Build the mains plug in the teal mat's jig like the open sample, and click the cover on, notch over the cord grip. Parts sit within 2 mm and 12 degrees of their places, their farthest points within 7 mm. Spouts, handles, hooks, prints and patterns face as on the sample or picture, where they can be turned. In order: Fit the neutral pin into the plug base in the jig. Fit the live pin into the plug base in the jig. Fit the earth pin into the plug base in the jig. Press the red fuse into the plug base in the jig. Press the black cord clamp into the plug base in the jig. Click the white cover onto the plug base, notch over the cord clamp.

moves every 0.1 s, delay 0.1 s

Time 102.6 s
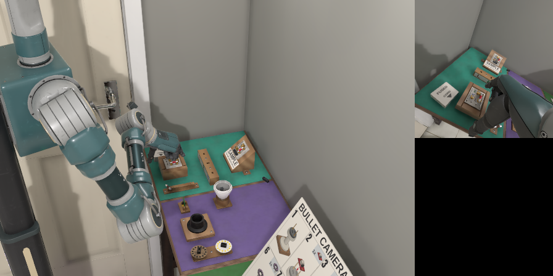C537 R465760569497599516596498528064t515492624i515599626m506543574r490540566l479539559e454735474

R507494499498494499500t500510494
R513496499497491499500t500510487i500494490
R518498499496487499500t501511484i500491486
R523499498495483498500t501509488i501490483
R527499498495480497500i501491489
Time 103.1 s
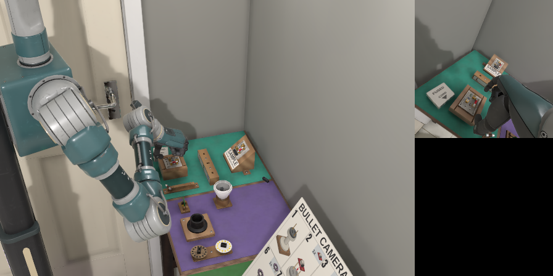C537 R472758568497599510590499544033t516514610i515582615m506543574r490540566l479539559e464731471

R531499497495477496500t500503498i501497495
R534500497495475496500t500502499i500497499e534473483
R536500497496473496500t500504499i500499499r500500499
R539499497496472496500t500501500i500498500
R540499496496470495500t500501500i500498500
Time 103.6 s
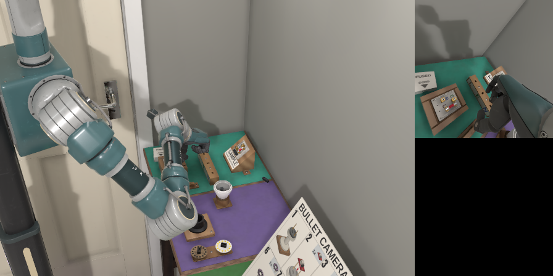C537 R489758566501600500565500576025t516519606i516575607m506543574r490540566l479539559e477720465

R541499496497469494500t500499500i500499500
R542500496498469492500
R543500496498470491500
R542499496499470489500
R540499497500470488500
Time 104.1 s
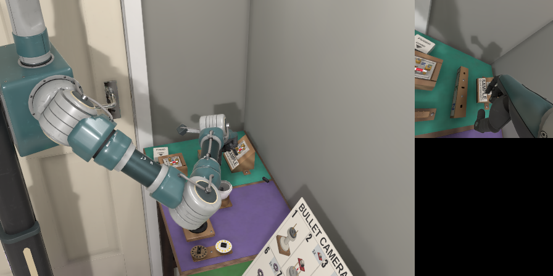C537 R512758564513599497515501599024t516519606i516574607m506543574r490540566l479539559e490704460

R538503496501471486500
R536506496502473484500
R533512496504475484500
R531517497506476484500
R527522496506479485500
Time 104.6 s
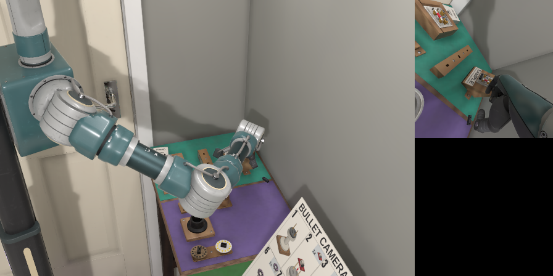C537 R534760563536592513464501593024t516519606i516574607m506543574r490540566l479539559e495698462

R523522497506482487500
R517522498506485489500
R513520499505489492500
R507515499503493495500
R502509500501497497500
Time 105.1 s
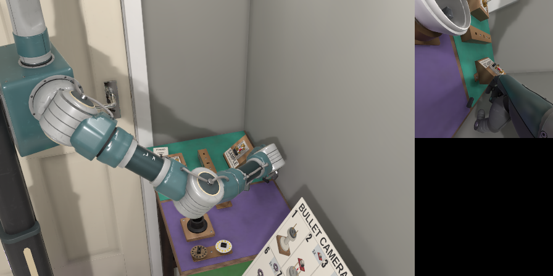C537 R547772562546581535438501578024t516519606i516574607m506543574r490540566l479539559e491706469

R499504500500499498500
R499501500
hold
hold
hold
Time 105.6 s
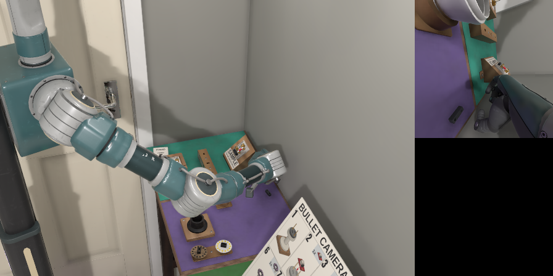C537 R548774562547580538436502576024t516519606i516574607m506543574r490540566l479539559e490708471

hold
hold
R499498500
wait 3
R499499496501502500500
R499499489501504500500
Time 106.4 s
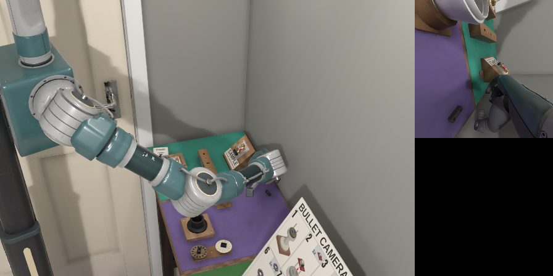C537 R548774562547580538436502576024t516519606i516574607m506543574r490540566l479539559e490707471

R498500481500507500500
R498500476501509500500
R498501474501510500500
R499501475501510500500e496497474
R499501480501508500500
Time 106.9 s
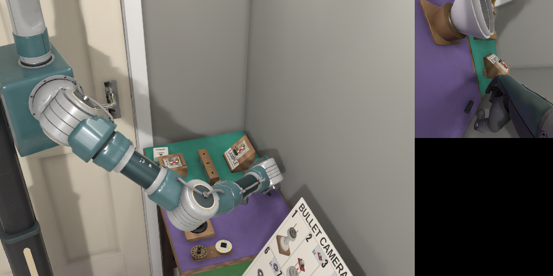C537 R548774551552579532446501584024t516519606i516574607m506543574r490540566l479539559e487708459

R499500486501505499500
R498500494
R498499499500501500500
hold
hold
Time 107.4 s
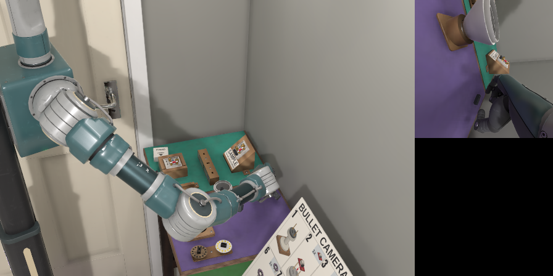C537 R548775545555579529454500589024t516519606i516574607m506543574r490540566l479539559e486707452

hold
R499500500
R498503500499500500500t500503500i500497500m500500499l500500499
R497505501t500502500i500498500m500500501l500501500
R497505502499501500500t500501500i500499500m500501500l501500500
R498504501t500503499i500497499m500500499r500501499l500500499
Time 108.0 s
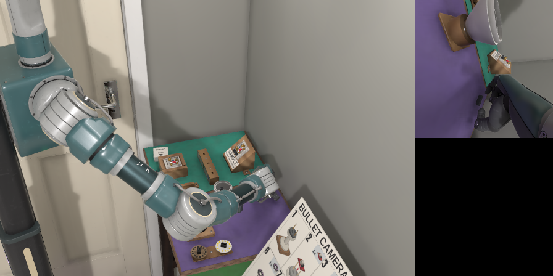C537 R548777545555579528454501589021t516521606i517572607m506543574r490540565l478539559e486707453

R499503501t500499500i500500501m500501500r500500501l500500501
R499502500t500502500i500498500m500500499r501500500l501500500
R499502500t501500501i500501501m500500501r500500501l500500501
R499502500i500501500
hold
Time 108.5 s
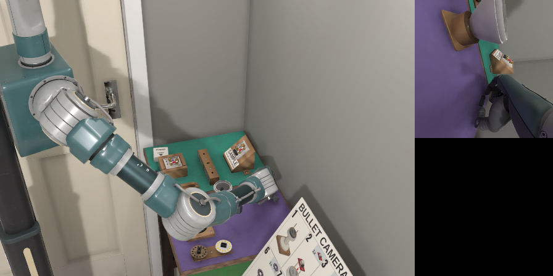C537 R548779545555579527455501589020t517523606i517571607m506544574r490540566l479539559e486708454

R498501500
R498502500
R498502500
R498499500t500499500
hold
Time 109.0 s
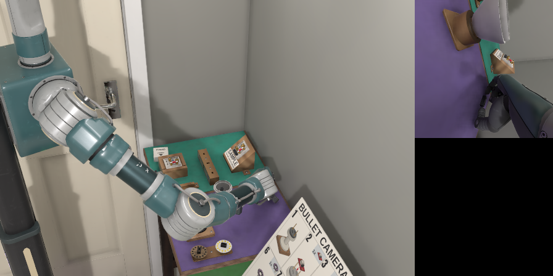C537 R548779545555579527455501589020t516522606i517572607m506544574r490540566l478539560e486709455

hold
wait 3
R499498501t501505500i501495500
R498497501501500500500
Ri500495500
Rt500502500i500495500
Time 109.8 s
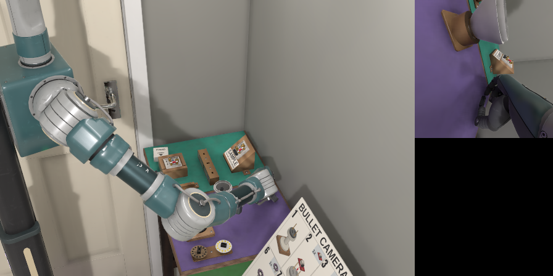C537 R548779545555579528455500589015t517526606i518567607m506544574r490540566l478539560e485708454

Ri500495500
Rt500502500i501495500
Rt500499499i500499499
Rt500502499i500498499m500500498r500500498l501500499
R499498500t501505498i501496498m500500497r500500497l501500497
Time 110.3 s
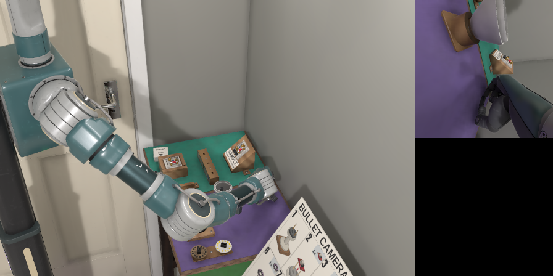C537 R548779545555579528455500589012t517526606i518564607m506544574r490540566l478539560e485709454

R499492500m500500497
R498484501t500506498i501493498m500500497r500500497l501500497
R496479501t500506498m500500497r500500497l501501497
R493475503499500501500m500500497
R488472505498501503500i501493497m500500497r500500497l500500498
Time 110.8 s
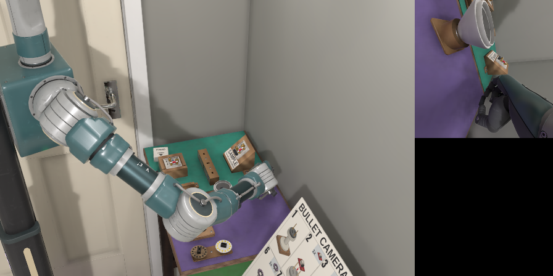C537 R547772545555579527455500589010t518528607i518563608m506544569r490540561l479540555e487706451

R482472507498501505500m500500497l500500498
R476474508498501506500m500500497r500501497l500500498
R472476510497501506500
R467481512497502506500m500500497r500501498l500501498
R464485513498502505500
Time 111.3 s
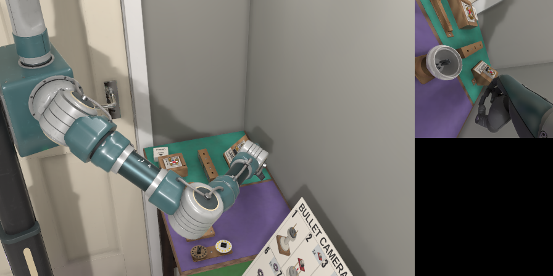C537 R536759549548585522457501590010t518528607i518563608m506544565r490541558l479540552e490698447

R460492513498502505500
R458497514499503503500m500501499r500501499l500501499
R456500515500503501500
R455500516500503499500
R454499516501503498500r499502499
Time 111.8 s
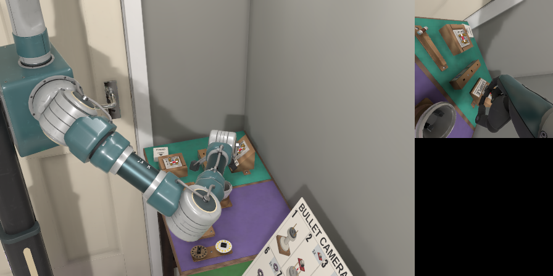C537 R515756556545588518461501592011t518528607i518563608m506545563r490542556l478542551e489700447

R454499516502503496500
R455499515502503495500
R456500515502503494500
R457501514501502494500
R459502514501502495500
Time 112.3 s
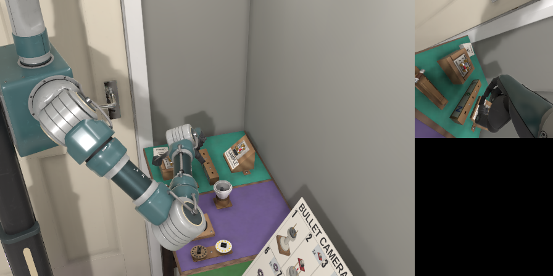C537 R491756564553583518467500594011t518528607i518563608m506545562r490543555l478542551e480713451

R462505513501503495500e480523514
R465509512501503496500
R469513511501502497500
R473515509501501498500
R478515507500501498500
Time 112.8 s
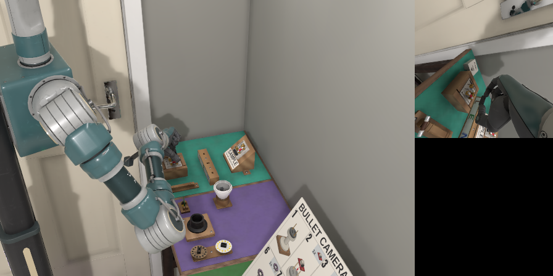C537 R473761571559579518471501596011t518528607i518563608m506545562r490543555l478542551e469726459

R483514506500501499500
R489511504
R494508502
hold
R499501500
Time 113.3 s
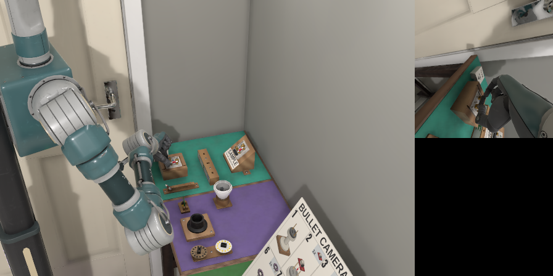C537 R467766573560578517472501596011t518528607i518563608m506545562r490543555l478542551e462731462

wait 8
R499501501
hold
hold
hold
R498500500499500498500
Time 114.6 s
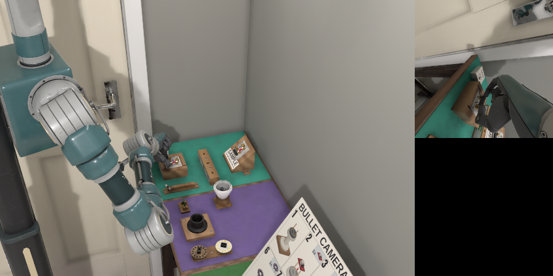C537 R467767573560578517472501596011t518528607i518563608m506545562r490543555l478542551e462731462

R497501500499499497500
R497501501499499497500
hold
hold
hold
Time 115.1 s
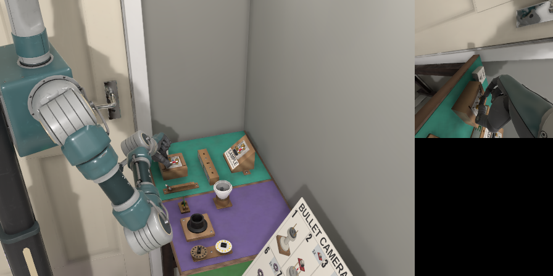C537 R467767573563576517471503596011t518528607i518563608m506545562r490543555l478542551e461731462

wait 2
R498501501
R498502501
R498503500
R499503500
R499504500
hold
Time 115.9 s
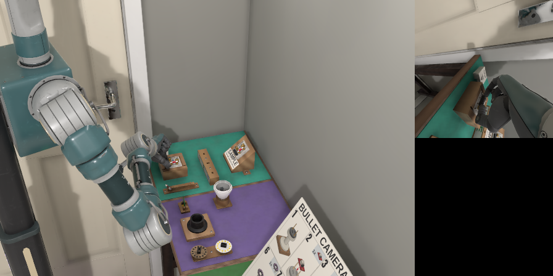C537 R466768573563576517471503596011t518528607i518563608m506545562r490543555l478542551e461731462

R499499501
R499497501
hold
hold
hold
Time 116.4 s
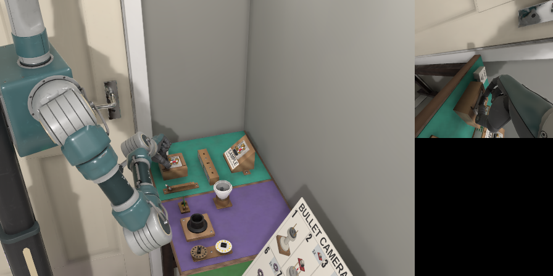C537 R466768573563576517471503596011t518528607i518563608m506545562r490543555l478542551e461731462

hold
R499500500501499501500
R499501500501498502500
R499502500
R499502500500499501500
hold
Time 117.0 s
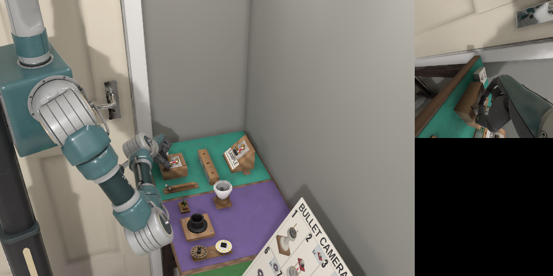C537 R466769573561577518469502595011t518528607i518563608m506545562r490543555l478542551e461731461

hold
Rt499505497i501494497
Rt500502499i501498499
Rt500499500i500501500
Rt500498500i500501500
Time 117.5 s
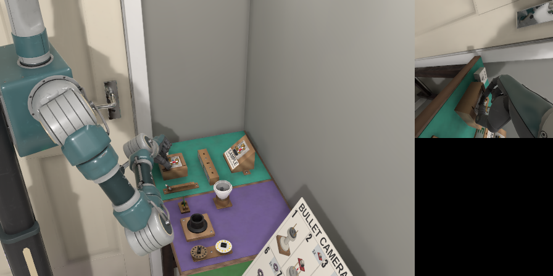C537 R466769573560578519469501595011t518528607i518564608m506545562r490543555l478542551e462730461

R499498500t500497500i500502500
R499496500t500497500i500502500
R499494498500501500500t499496500i499504500
R500495496t499498500m500499504r500498504l500499503
R501497492500502499500t499500499m500499506
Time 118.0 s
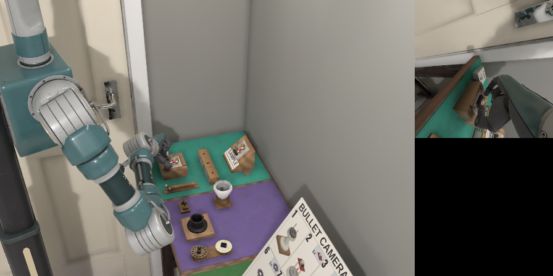C537 R467767572560578518470501595018t517523607i517568608m506544563r490543556l478541551e462730460

R502499489500502499500m500500507r500498507l501498506
R501500490m500500506r500500504l501499503
R501501494500501500500m500500506r500500504
Rl500500502
R499501500i500500499r500500502
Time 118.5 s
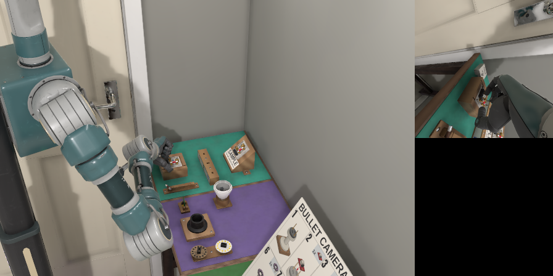C537 R468767568561577517472501596017t517524606i517569608m506544573r490541563l478540556e462729457

R499503501r500500502
R499505500l500500502
R498506500r500499501
R498507500r500499501l501500501
R498509500i500501501
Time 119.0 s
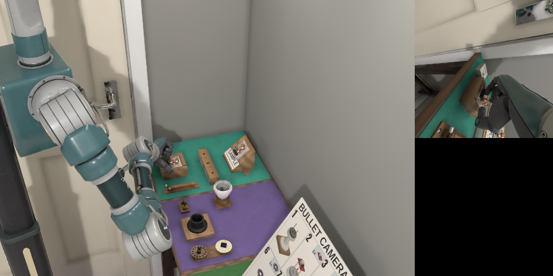C537 R468768568561577517472501596017t517524606i517569606m506544574r490541566l478540559e461730456

R498510499i500501502
R498512498i499502503
R498514498
Ri499503504
R497513497i499504505
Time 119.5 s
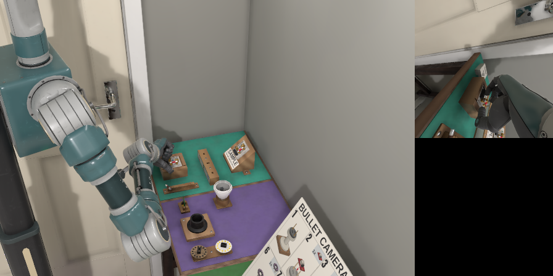C537 R468769569561577519472499596016t517524606i518567605m506544574r490540566l479540559e460730456

R497508497i499505506
R497501497
R498492498497500499500i499505505
R499485500i499504504
R500483501i500501500
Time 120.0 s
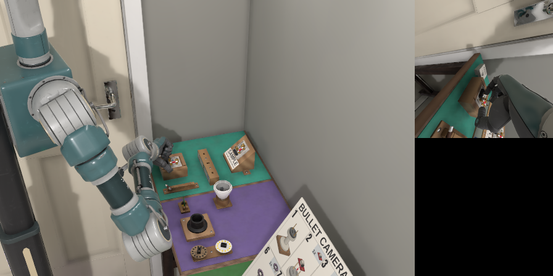C537 R468767568561577517472501596018t517524606i516572610m506544574r490540566l479540559e461730456

R499487500i500498497
R499493499i501497497
hold
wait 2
Rt501500502i500501502
R498500501t501495508i498508510
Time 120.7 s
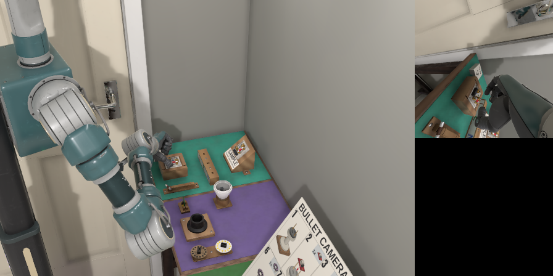C537 R468762568562577517472502596017t517524606i517570608m506544574r490540566l479540559e463729457

Rt502482516i497521516
Rt499470515i498529513
Rt498470508i500523505
Rt499482501i501512500
Rt499493499i501506499
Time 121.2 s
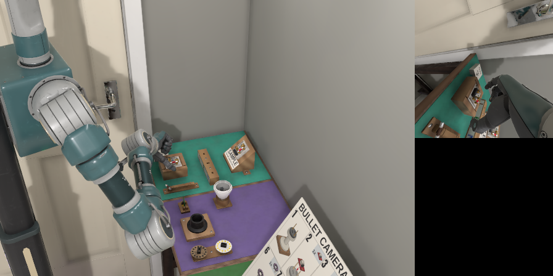C537 R468762568562577517472502596060t517496624i514600625m506544574r490540566l479540559e463729457

Rt499497499
hold
R499500500
R498500501500498500500t500512502i500495502
R497500504500493501500t500518502i500489502
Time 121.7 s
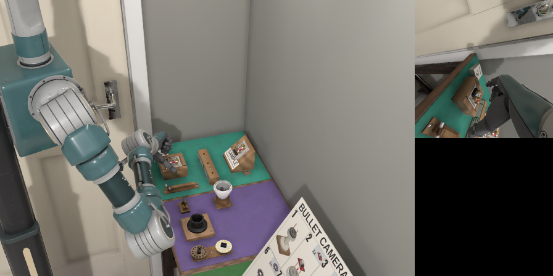C537 R468762568561577517472502596071t515488623i515606624m506544574r490540566l479540559e463729457

R496499507499486501500i500489501
R495499511499478502500t500505500i500488500
R493499515498471503500t500501500i499500500
R492500518497467504500t500507500i500495501m500500499r500500499
R492499519497466504500t500502500i500496500m500500501r501500500
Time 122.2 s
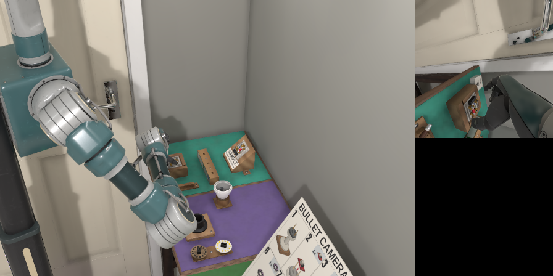C537 R465762574549580535438503579049t515504625i515593626m506544574r490540566l479540559e475721459

R494499517498469503500t499503500i500496500m499500500r500500499
R495499515498472503500t500506500i500494500m500500498r500500498l500500498
R495500515497473502500t500498500i500500499m499500500r500500501l500499500e521470534
R495502517496472501500t500501500i500498500m501500500r500500501e507489535
R492505518496470501500t500495500i500502500m500500501
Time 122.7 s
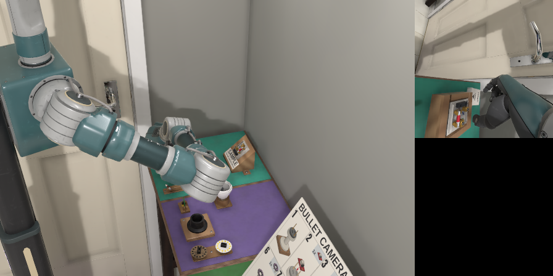C537 R461763583521584550406502535040t515509625i515586626m506544573r490540565l479539558e495699476

R493508518497471501500i500501500m500500501l500500501
R493514517497474501500
R494516512498481501500
R496513507499489500500
R498508502499495499500
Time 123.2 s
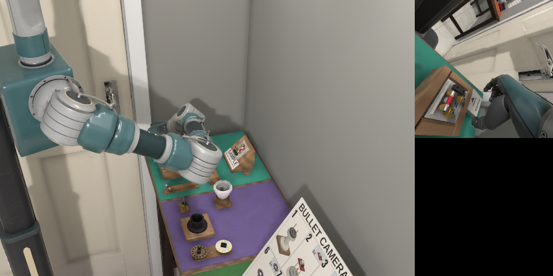C537 R458769591496587549400501491044t515506625i515587625m506544574r490540566l479539560e491702495

hold
hold
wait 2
R500504500501500500500t500503500i500496500
R500509500501499500500i500495500
R500510499t500503500
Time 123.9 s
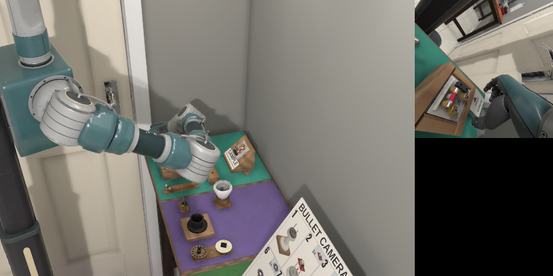C537 R458771591496587549401501489044t515506625i515586625m506544574r490540566l479539560e490703497

R499507500t500503500i500495500
Ri500495500
R499501501500500500500t500503500i500495500
Rt500503500i500495500
Rt500503500i500495500
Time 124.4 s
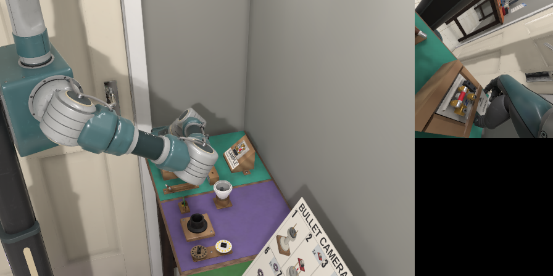C537 R458774591495587549401501488034t515511625i515578626m506544574r490540566l479539560e488705497

Rt500504500i500495500
hold
R499498500t501512499i501489498m500500497r500500498l500501498
R499492500t501519497i502482496r500500497l501500497
R499485500500501500500t501520496i502480495m500500497l501501497e506491498
R499476498500504500500t501522496i502479495m500500497r500500497l501501497e511486493
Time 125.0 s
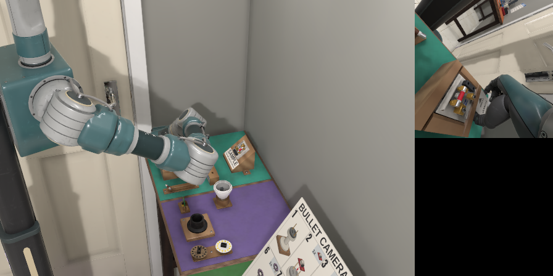C537 R458773591495587549401501488031t515513625i515575625m506544572r490540564l479539558e489705497

R500469496500508500500m500500497r500500497
R502467492500516500500m500500497l500500498
R504471489500523500500i503479495m500500497r500500497l500500498
R504480487500528500500
R504489487500531500500m500500497r500501497l500501498
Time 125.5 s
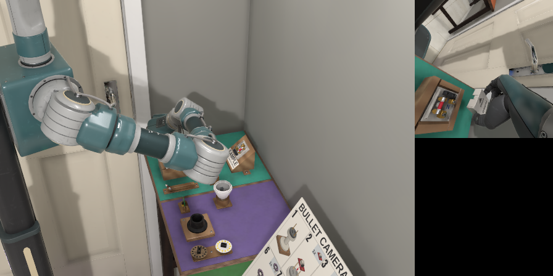C537 R460758588507587549401502511030t515514624i515574625m506544568r490540560l479540554e496696487

R503496487500532501500
R503498487500531501500m500500497r500501498l500501498
R504500488500531500500
R506500488500534500500
R508501487501537500500m500501499r499501499
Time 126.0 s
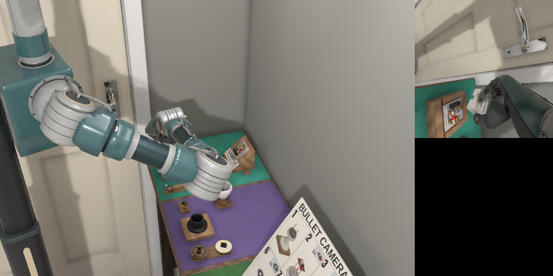C537 R464755581532587538422501563030t515514624i515574625m506544564r490541557l478541552e496699473

R508506488501535499500
R507511490500529499500
R505512493499520499500
R503511496499512499500
R500507498500506499500
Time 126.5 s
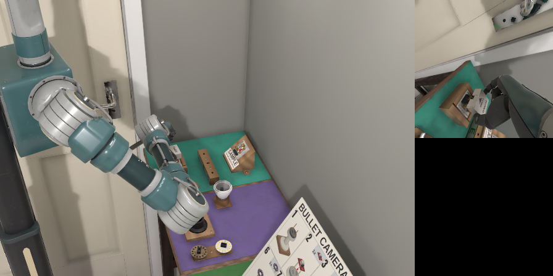C537 R468759574548586516467501594031t515514624i516574625m506545563r490542556l478541551e482716466

hold
hold
hold
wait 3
R498501502500500499500t503526495i503475493r500501500
R497502502t503535491i504466488
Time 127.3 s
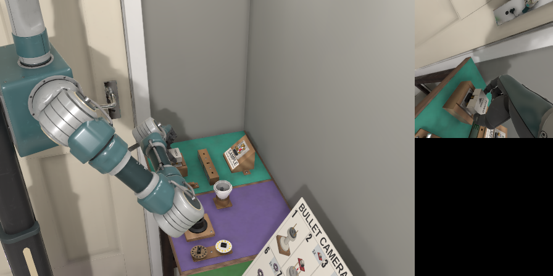C537 R469760573549586514472501596031t515514624i516574625m506545563r490542556l478541551e479718466

R497505501t503537490i504465487
R498507500r500501499
R499507500t503537490i506465488
R499505501
R499503501
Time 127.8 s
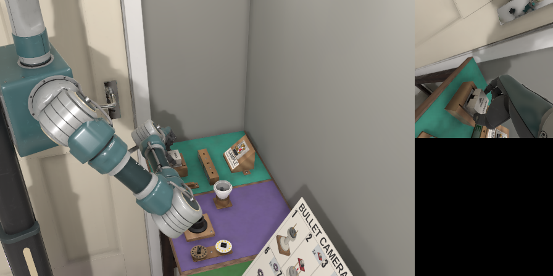C537 R468763573550586514472501596030t515514624i515574625m506545563r490543556l478541551e478720466

R500502501
R500503500
R499503500
R499504500
R499504501
